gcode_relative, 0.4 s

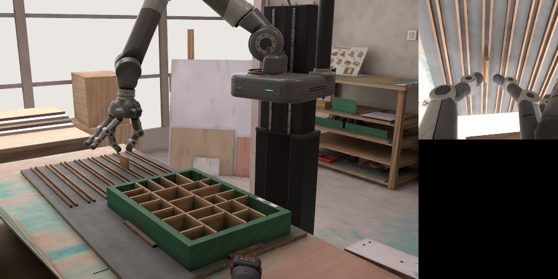R 446 -331 99, 11 -2 -99, 97 -20 11, 18, tips 0 -22 176, 30 125 157, 0 19 178, -30 122 160. Base. Camera 1335 907 502, -71 -66 -25, -68 73 0

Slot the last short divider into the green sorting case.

G91 G1 X0.8 Y-0.2 Z-19.3 A0.0 B0.0 C0.0 S17.1
M100 (thumb) 0.0 1.1 -0.5
M100 (middle) 0.0 -0.9 -0.5
